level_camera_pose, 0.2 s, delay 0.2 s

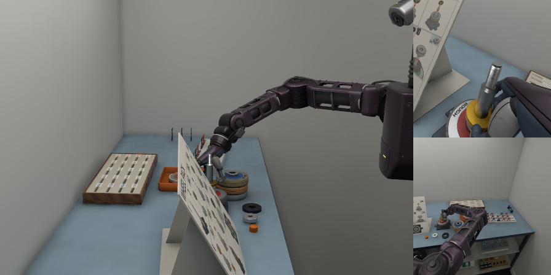R 16 510 1363, 14 89 -44, -96 1 -29, 24, tips 14 14 91, 13 64 91, 5 38 52, -9 35 47, -18 36 43. Base. Camera 1492, 0 26 96, 100 -2 0
R504627591514589456404501471024t500500500i500500500m500500500r500500500l500500500 B500500500

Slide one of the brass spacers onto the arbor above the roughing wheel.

R504632591514589456404501471024t500499500i500501500r500499500
